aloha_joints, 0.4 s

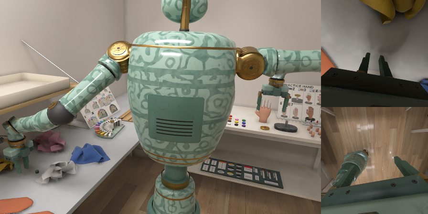R joints 13 95 -23 121 115 -91 57, 319 -439 292, 0 0 -100, 0 -100 0, 110. L joints -42 30 62 61 81 -84 31, -76 690 42, 1 2 -100, 98 -17 1, 26. Torso joints 446. Base. Camera -836 -65 654, 93 16 -32, 17 -98 2
[-0.731, 0.532, 1.079, 1.062, 1.412, -1.464, 0.535, 0.24, 0.222, 1.664, -0.393, 2.115, 2.007, -1.591, 0.995, 1.00, 0.446, 0.000, 0.000, 0.000]

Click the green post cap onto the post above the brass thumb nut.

[-0.741, 0.505, 1.066, 1.132, 1.402, -1.475, 0.586, 0.24, 0.222, 1.665, -0.394, 2.115, 2.007, -1.590, 0.994, 1.00, 0.446, 0.000, 0.000, 0.000]
